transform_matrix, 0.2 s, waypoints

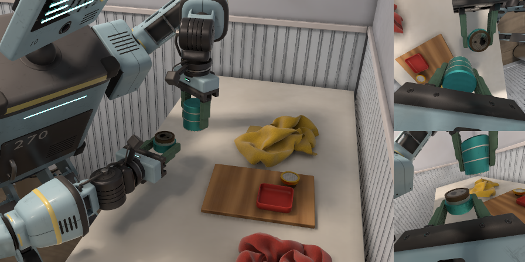R 404 155 135, -22 98 0, 98 22 1, 55. L 446 216 202, -1 -2 -100, -99 11 0, 56. Base. Camera 1110 -457 719, -60 62 -50, 71 70 1
right matrix: -0.013 0.976 -0.216 0.404 0.002 0.216 0.976 0.155 1.000 0.012 -0.005 0.135; gripper: 0.055
left matrix: -0.107 -0.994 -0.006 0.446 -0.994 0.107 -0.016 0.216 0.017 0.005 -1.000 0.202; gripper: 0.056
base: 0.000 0.000 0.000

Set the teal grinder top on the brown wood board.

right matrix: -0.013 0.976 -0.217 0.403 0.001 0.217 0.976 0.155 1.000 0.012 -0.004 0.135; gripper: 0.044
left matrix: -0.256 -0.967 0.000 0.489 -0.967 0.256 -0.015 0.286 0.014 -0.004 -1.000 0.082; gripper: 0.045
base: -0.001 0.000 0.000
